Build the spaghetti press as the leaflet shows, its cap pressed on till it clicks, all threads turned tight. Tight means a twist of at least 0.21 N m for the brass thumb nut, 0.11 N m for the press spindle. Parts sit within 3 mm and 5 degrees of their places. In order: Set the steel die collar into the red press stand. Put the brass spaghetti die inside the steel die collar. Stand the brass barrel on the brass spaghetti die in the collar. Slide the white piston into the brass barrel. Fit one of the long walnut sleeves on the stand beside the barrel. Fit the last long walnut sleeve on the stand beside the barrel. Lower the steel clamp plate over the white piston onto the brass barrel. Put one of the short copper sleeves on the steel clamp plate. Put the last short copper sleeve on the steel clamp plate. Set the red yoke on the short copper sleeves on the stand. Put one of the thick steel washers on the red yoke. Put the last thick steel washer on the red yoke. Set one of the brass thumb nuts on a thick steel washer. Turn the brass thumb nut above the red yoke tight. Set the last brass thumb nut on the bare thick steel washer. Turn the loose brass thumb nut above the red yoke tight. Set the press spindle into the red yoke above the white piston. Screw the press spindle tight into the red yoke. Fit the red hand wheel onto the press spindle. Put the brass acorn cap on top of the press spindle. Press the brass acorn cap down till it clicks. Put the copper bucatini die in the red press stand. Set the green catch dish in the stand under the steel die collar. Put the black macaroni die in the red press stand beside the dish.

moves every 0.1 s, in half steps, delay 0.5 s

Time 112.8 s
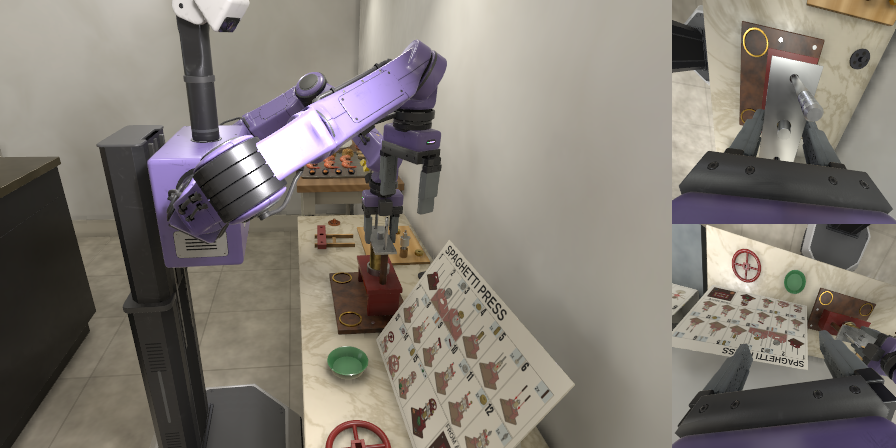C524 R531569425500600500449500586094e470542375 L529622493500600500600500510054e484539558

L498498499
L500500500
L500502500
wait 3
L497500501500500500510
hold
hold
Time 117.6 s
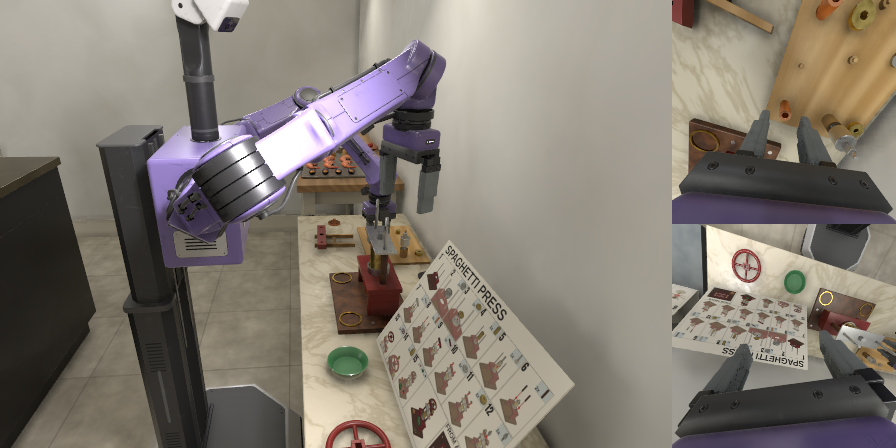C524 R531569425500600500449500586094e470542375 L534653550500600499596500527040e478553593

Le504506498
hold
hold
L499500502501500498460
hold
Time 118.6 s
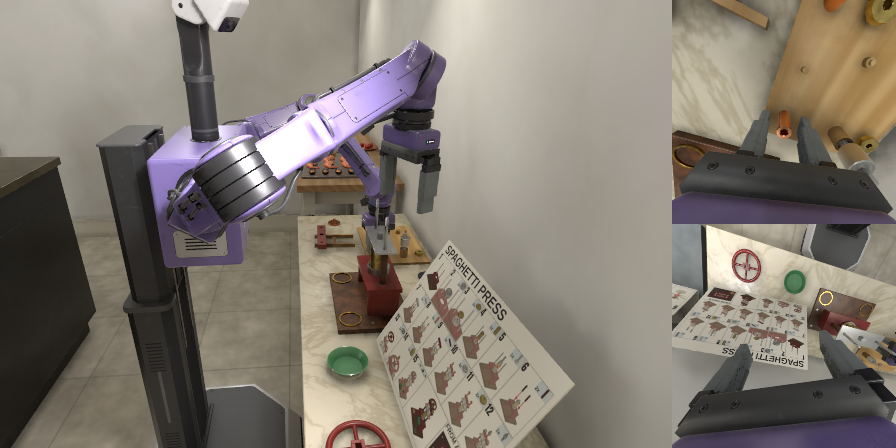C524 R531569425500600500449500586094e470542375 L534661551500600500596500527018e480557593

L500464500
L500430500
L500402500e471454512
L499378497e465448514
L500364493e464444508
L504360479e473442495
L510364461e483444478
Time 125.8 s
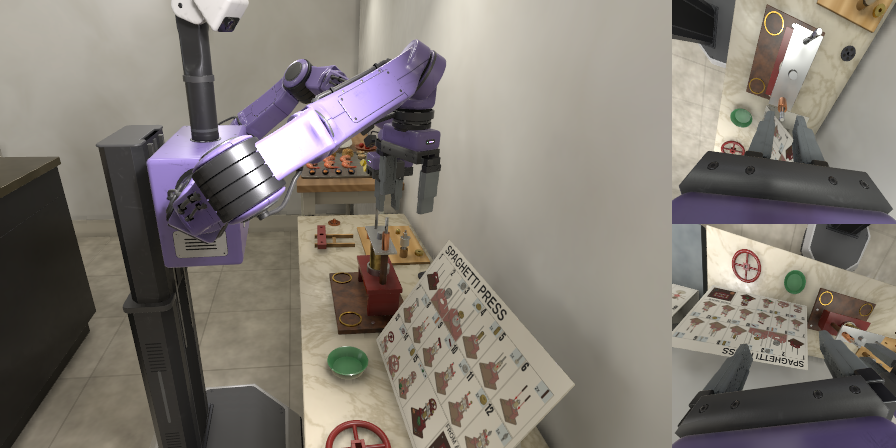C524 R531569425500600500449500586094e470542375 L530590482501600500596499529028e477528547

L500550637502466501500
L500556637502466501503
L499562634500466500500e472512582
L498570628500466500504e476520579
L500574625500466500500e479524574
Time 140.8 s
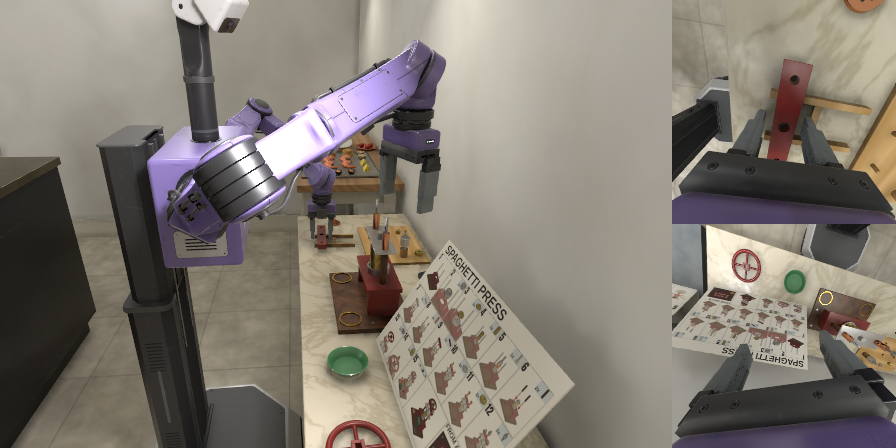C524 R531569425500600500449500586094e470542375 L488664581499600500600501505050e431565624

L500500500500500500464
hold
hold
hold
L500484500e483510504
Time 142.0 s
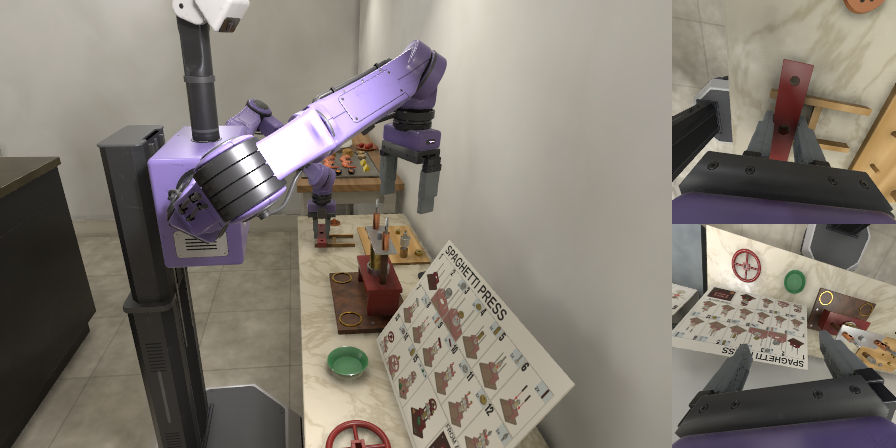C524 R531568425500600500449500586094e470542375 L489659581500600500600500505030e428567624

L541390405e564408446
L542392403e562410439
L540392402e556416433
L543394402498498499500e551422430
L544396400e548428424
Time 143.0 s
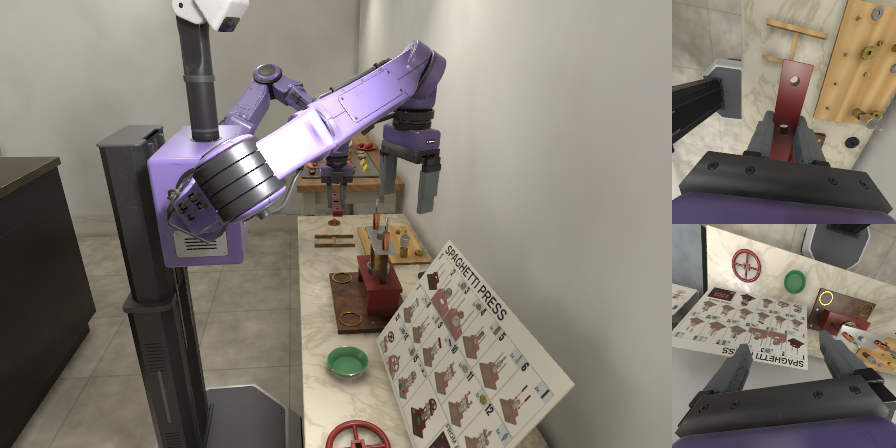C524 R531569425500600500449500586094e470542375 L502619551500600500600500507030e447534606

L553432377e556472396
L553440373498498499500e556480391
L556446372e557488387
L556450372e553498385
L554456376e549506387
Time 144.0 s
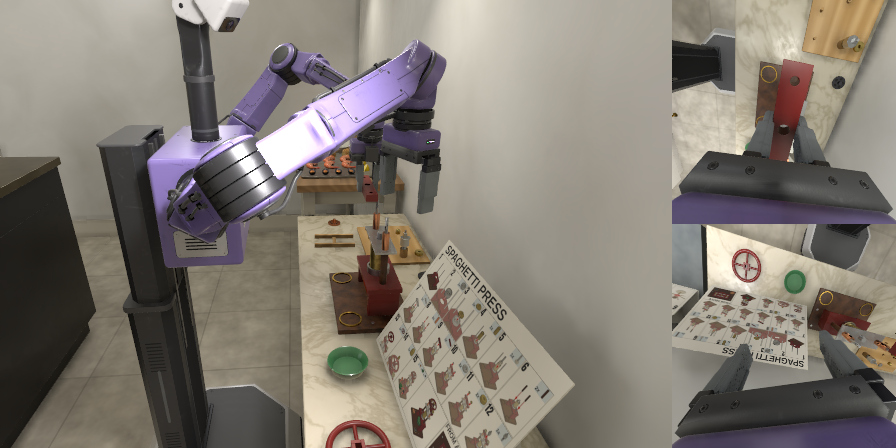C524 R531569425500600500449500586094e470542375 L523592506499600500600501509030e467521567

L505524492
L502514497
hold
hold
hold
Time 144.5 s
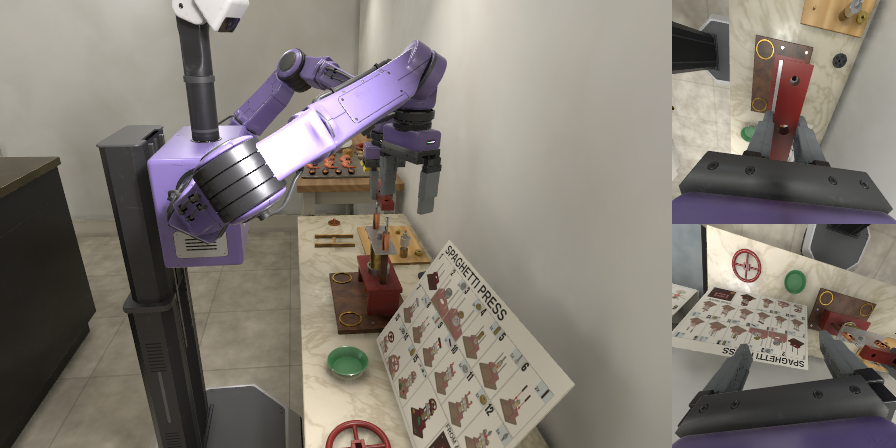C524 R531569425500600500449500586094e470542375 L529594493500600500600500510030e473524554

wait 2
L499500502
L498504503501500498500
L498508503
L498508503
L499510502
L497510501
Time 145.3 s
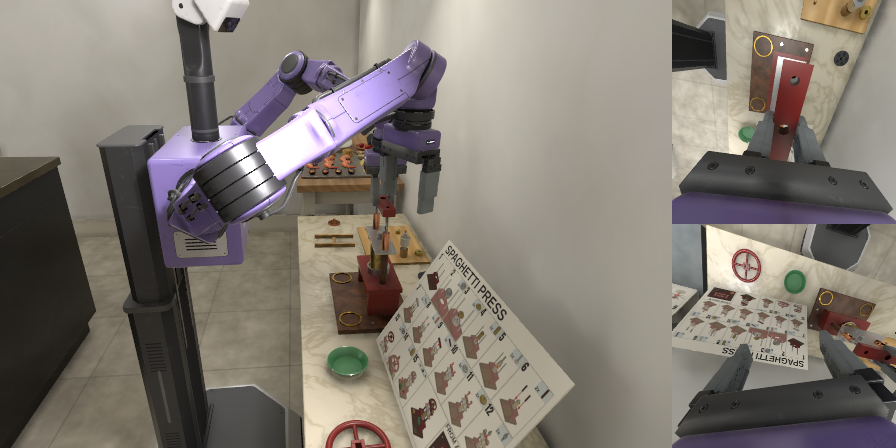C524 R531569425500600500449500586094e470542375 L529596492500600500600500510030e474525554

L500508500
hold
hold
hold
L497496501
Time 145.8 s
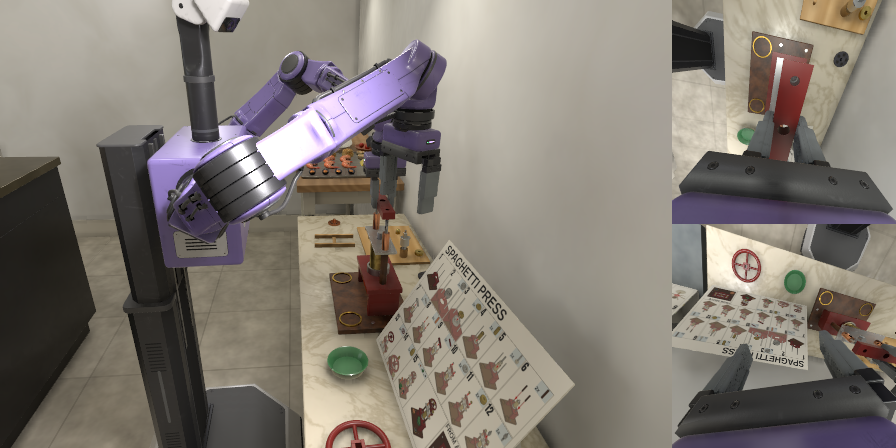C524 R531569425500600500449500586094e470542375 L529599493501600500600499510030e474525554

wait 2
L498504499
L500516500
L500530500
L499540502
L497540501
L497532501
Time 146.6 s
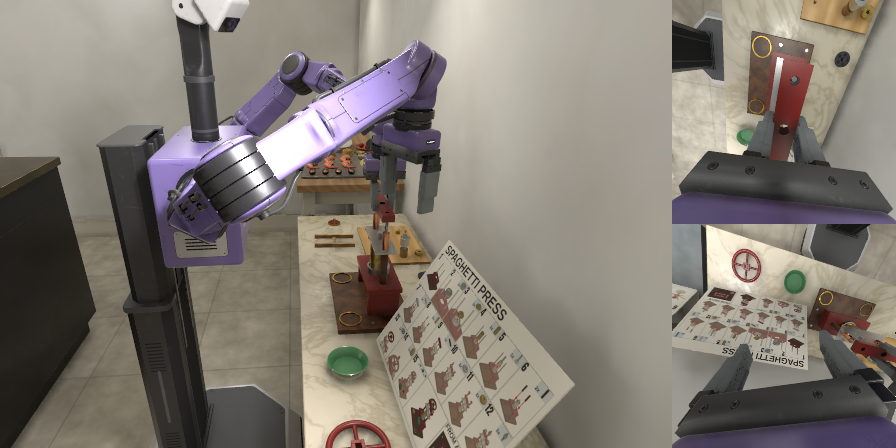C524 R531569425500600500449500586094e470542375 L529600493501600500600499510030e475526554

L497518501
L497508501
hold
hold
hold
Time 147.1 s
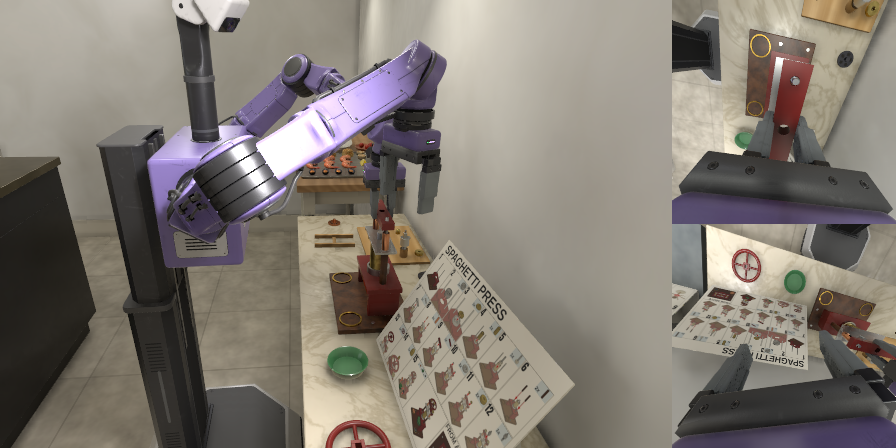C524 R531569425500600500449500586094e470542375 L529607493500600500600500510030e476528554

L500502500500500500510
hold
hold
hold
L500492500
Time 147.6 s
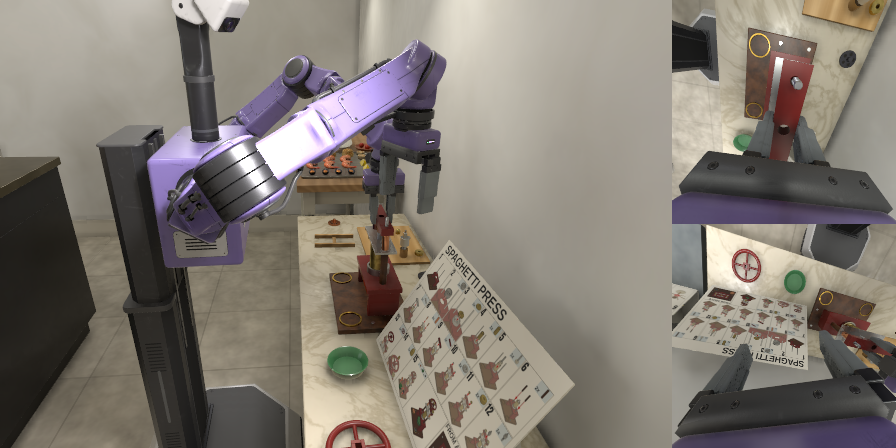C524 R531569425500600500449500586094e470542375 L529608493501600500600499510030e477528554

L499478502e499498506
L500454507
L506430518500498500500
L516424543500490500500
L527436574497478501500
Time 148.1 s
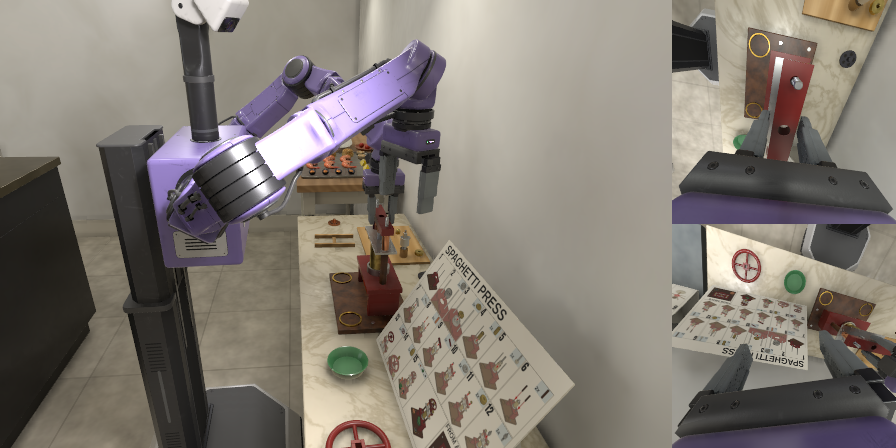C524 R531569425500600500449500586094e470542375 L529608493500600500600499510040e477528553

L538460602497468501500
L545478620498464499500
L548490627498462499500e487502565
L547496628498462499500
L547502628498462499500
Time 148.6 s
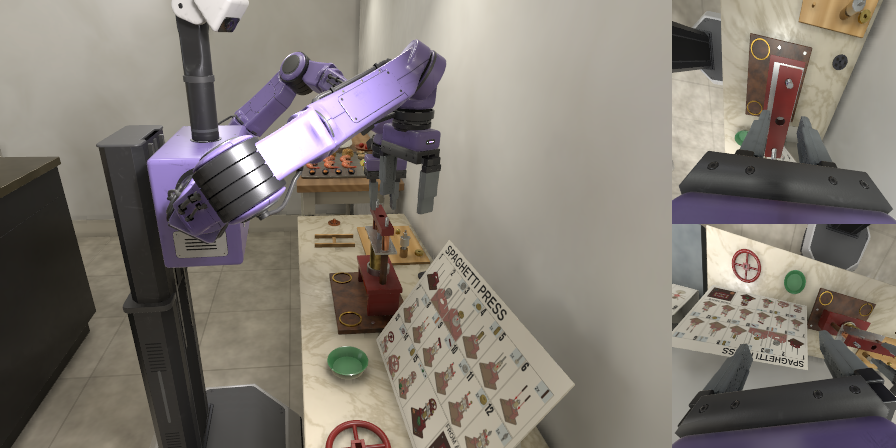C524 R531569425500600500449500586094e470542375 L531597498501600500599499514040e474525557

L547508628498462499500
L546518626499462497500
L547526624499460497500
L546536623499460497500e503526544
L545544620497460498500
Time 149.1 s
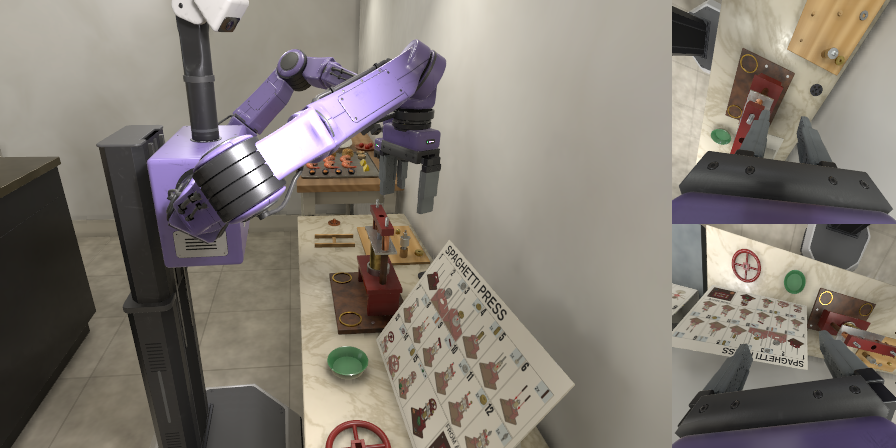C524 R531569425500600500449500586094e470542375 L540595522501600498592500538040e471525570

L543554616497462498500
L542562614497462498500
L542568611499462497500
L541572608499462497500
L540574605499464497500
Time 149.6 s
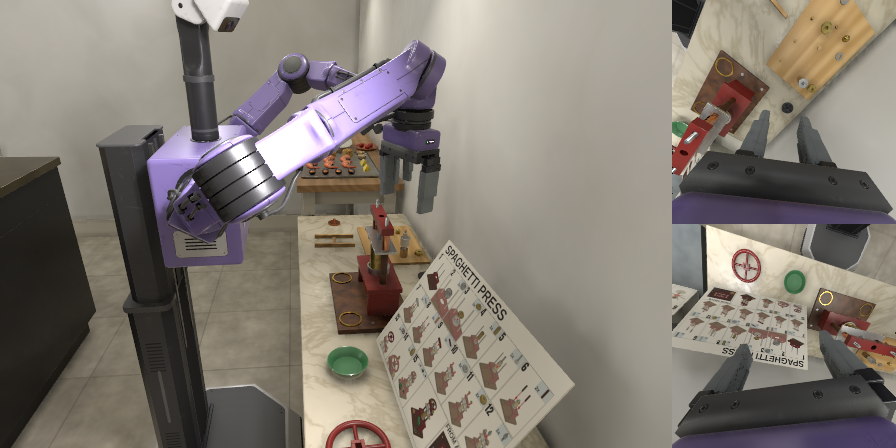C524 R531569425500600500449500586094e470542375 L549600546503600497579499562040e471529579

L539578604499462497500
L537586599499464497500
L532596588499466497500e531568519
L528604569498474499500
L519610549498484499500
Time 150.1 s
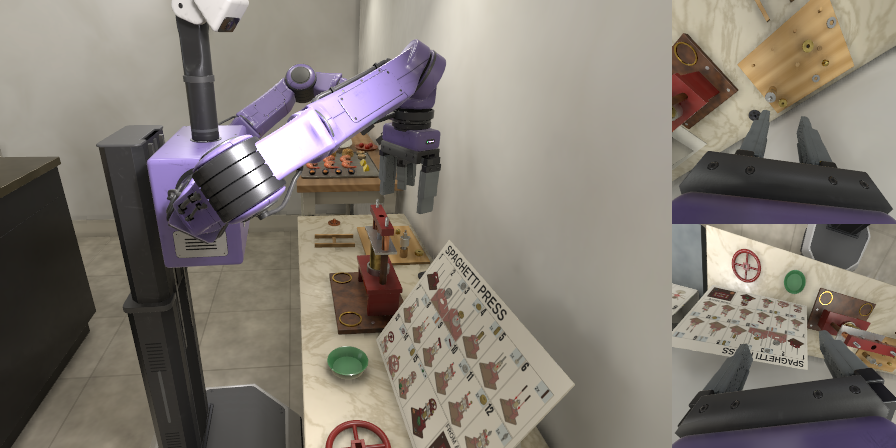C524 R531569425500600500449500586094e470542375 L557613568505600496560500580040e474537585

L511600531
L507580516
L503554507
L502530501501500498500
hold
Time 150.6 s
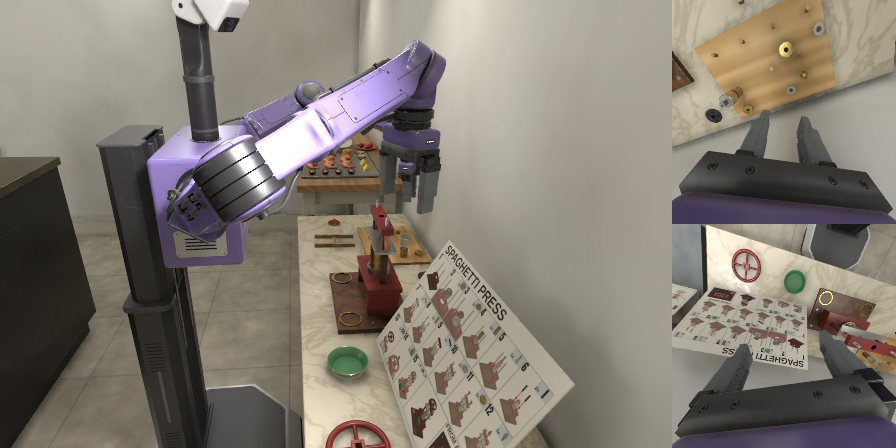C524 R531569425500600500449500586094e470542375 L564634585506600496542501591040e480550588

hold
hold
hold
hold
hold
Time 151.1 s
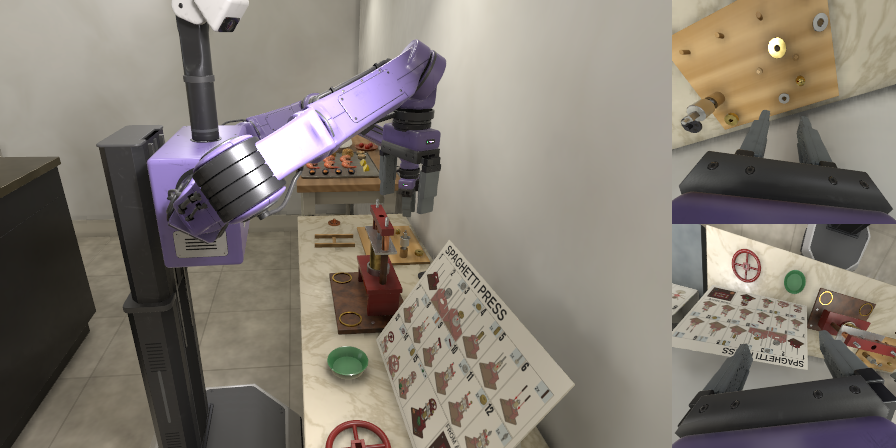C524 R531569425500600500449500586094e470542375 L564643587507600497542500591040e483556587

L501512498
L502526497
L502546497
L501556498
L500564500
L500566500
L500566500
L500564500
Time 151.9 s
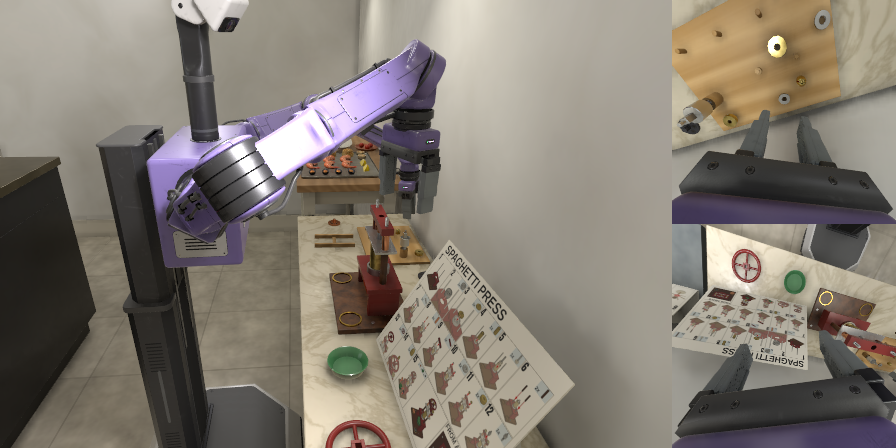C524 R531569425500600500449500586094e470542375 L565647586507600497542500591040e484558587

L500556500
L500548500
L500532500
L500518500
L500508500
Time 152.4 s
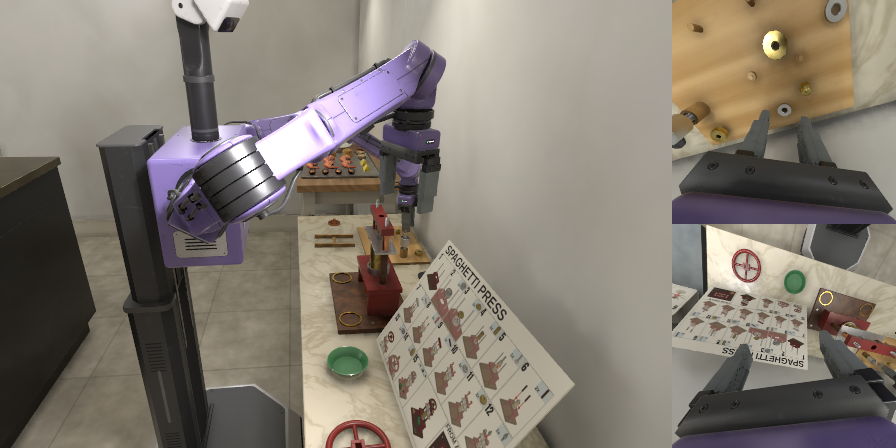C524 R531569425500600500449500586094e470542375 L565659586507600497542500591040e486566585

hold
hold
L500500500500500500460
hold
hold
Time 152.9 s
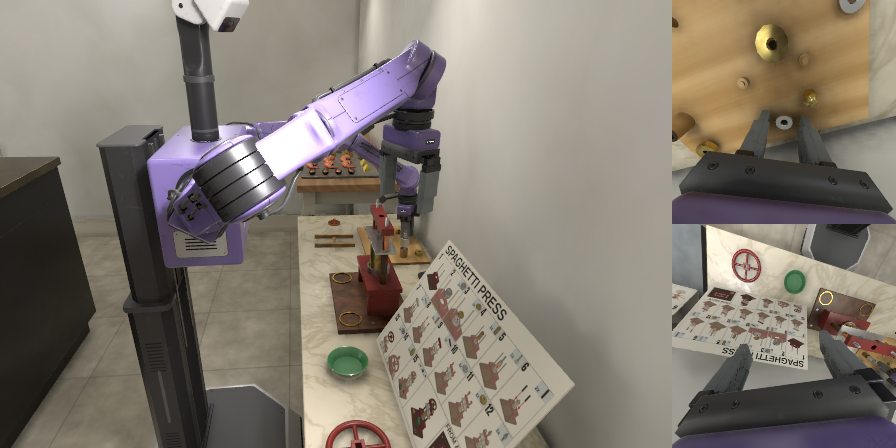C524 R531569425500600500449500586094e470542375 L565665586507600497542500591040e487570584

hold
hold
hold
L500484500
L498466499
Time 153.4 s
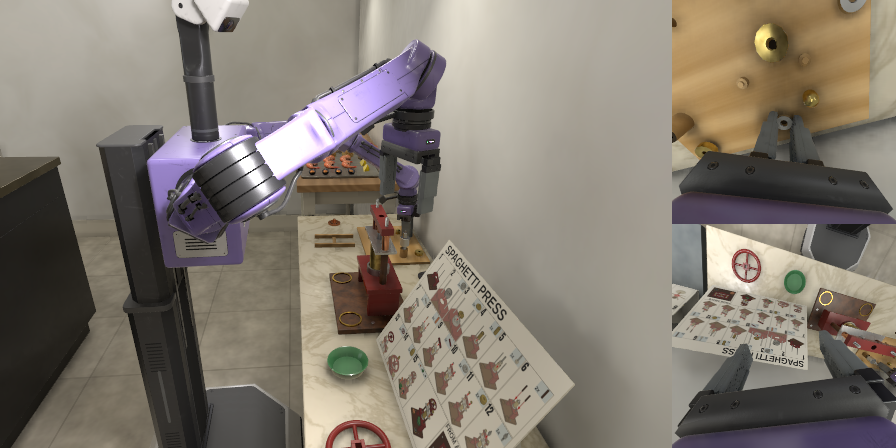C524 R531569425500600500449500586094e470542375 L565666586507600497542500591020e487570584

L496438491
L492416476500504500500
L485402453500508500500e476422511
L477398431500514500500e473414505
L471402414500518500500e473416497
L470404405499520502500
L469406403499522502500
L468408400499522502500
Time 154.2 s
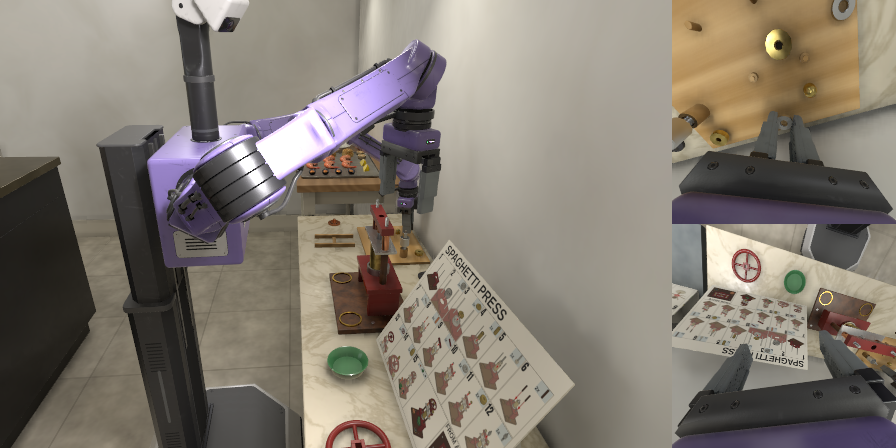C524 R531569425500600500449500586094e470542375 L564652582508600497544500590020e485561585

L468408400499522502500
L468408400499520502500
L468408400500520500500
L467410399500520500500e479450470
L466414396500522500500e481456469
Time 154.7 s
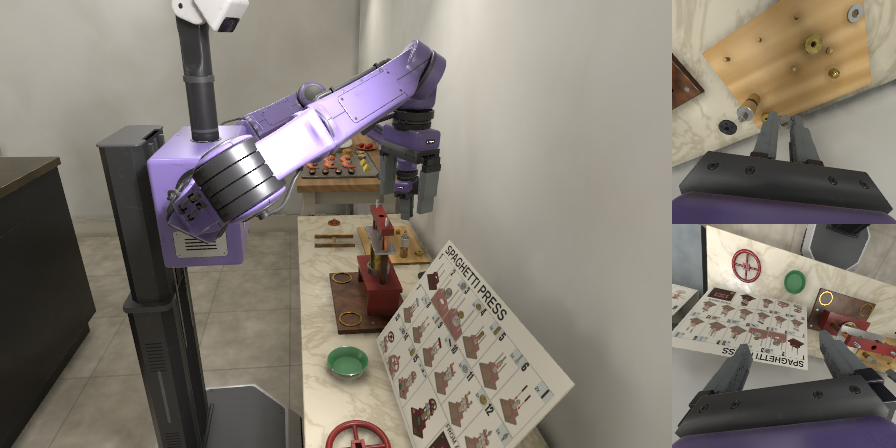C524 R531569425500600500449500586094e470542375 L558634564507600496556500583020e480545584

L465418393499522502500e483460466
L465424391499520502500e488464459
L464428388499520502500e488466455
L463434385500520500500e490470451
L463438382500522500500e492474448
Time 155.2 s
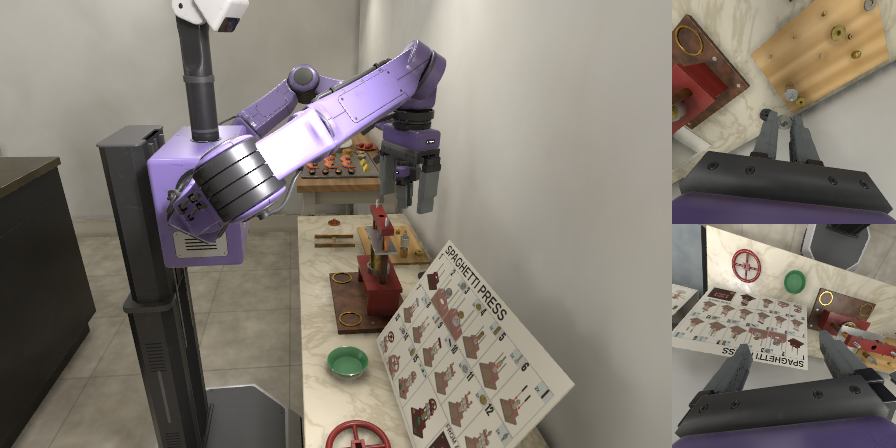C524 R531569425500600500449500586094e470542375 L552616544507600495567499575020e475534578

L462444380500522500500e496478446
L460450379500522500500
L460454376500520500500
L460460376500520500500
L459462373499520502500
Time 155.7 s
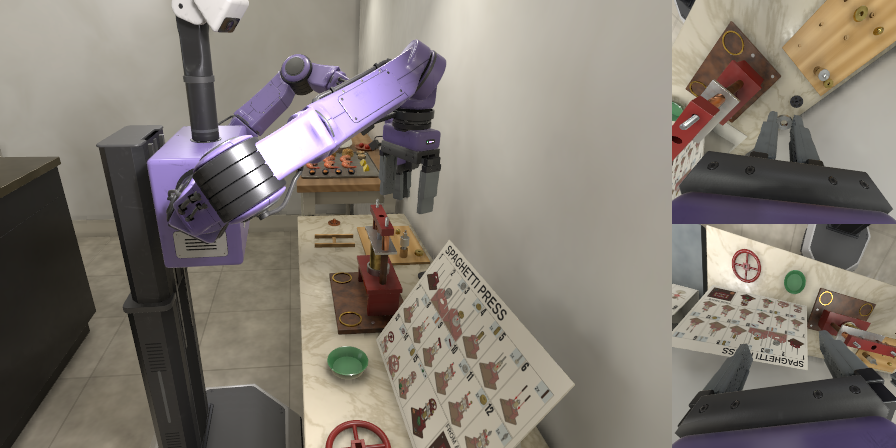C524 R531569425500600500449500586094e470542375 L545603524506600494576500566020e473527569

L461462374499520502500
L461470381499520502500
L465480393500518500500
L473500419498514499500
L481518441498510499500
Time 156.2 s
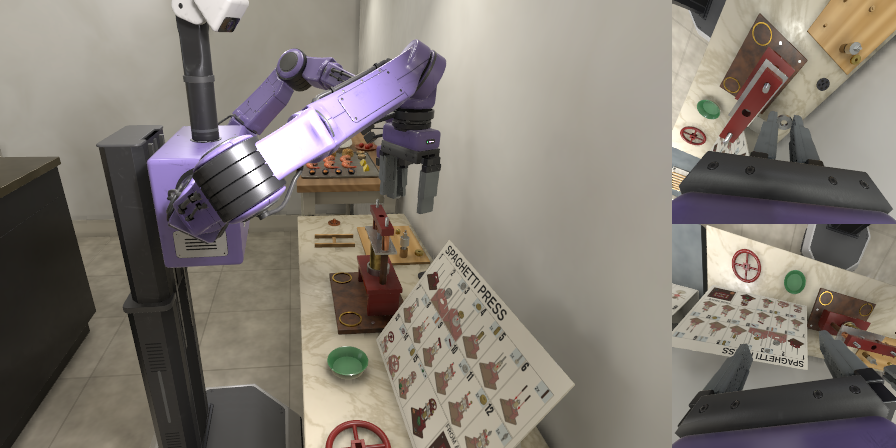C524 R531569425500600500449500586094e470542375 L537593497504600494585500553020e472523556

L490532468e511514486
L494536482
L497528493
L499518497
L500508500
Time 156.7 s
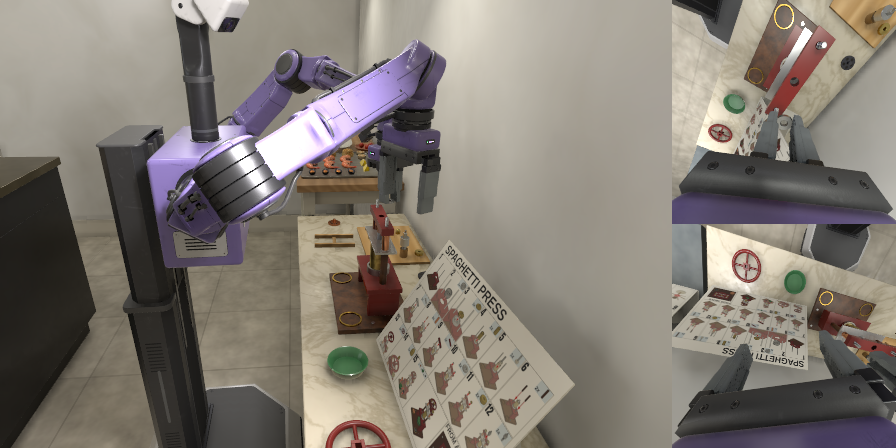C524 R531569425500600500449500586094e470542375 L531591480504600493590500544020e472524544

hold
hold
hold
hold
L500502500
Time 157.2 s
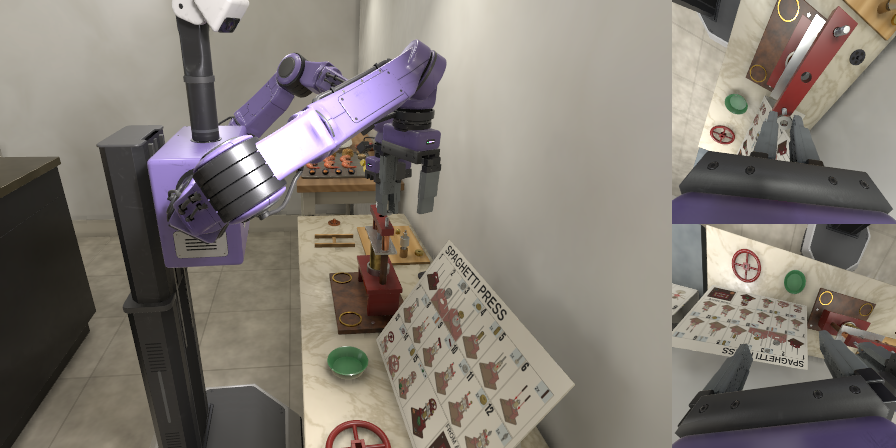C524 R531569425500600500449500586094e470542375 L531596477504600493590500543020e474526543

L499504502
L499510502
L499512502
L500514500
L500512500
L500514500
L500514500
L500514500
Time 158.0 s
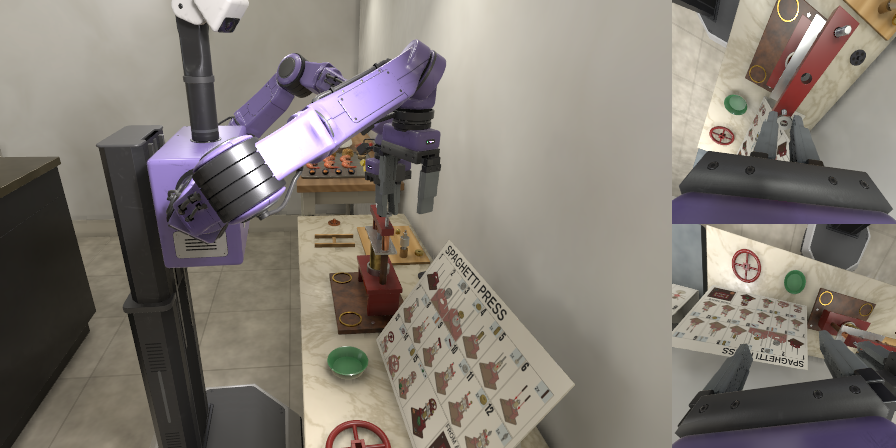C524 R531569425500600500449500586094e470542375 L531598478504600493590500543020e474526544

L500514500
L500512500
L498514499
L500514500
L500514500
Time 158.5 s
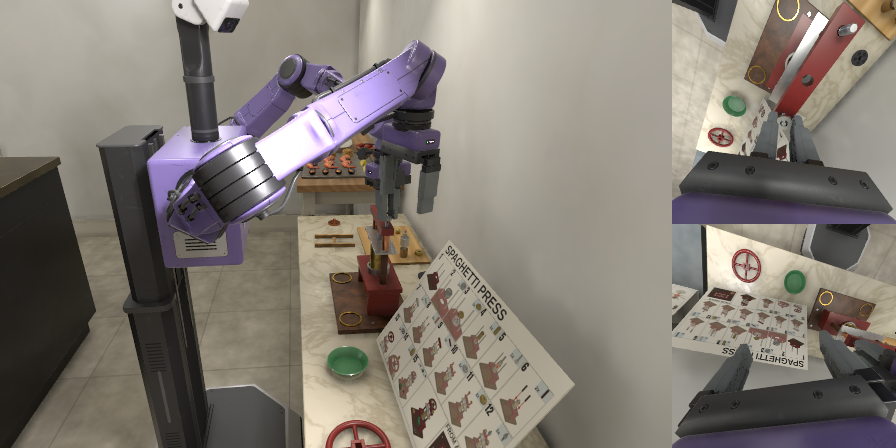C524 R531569425500600500449500586094e470542375 L531601477504600493590500543020e475527543

L500512500
hold
hold
L499500502
hold
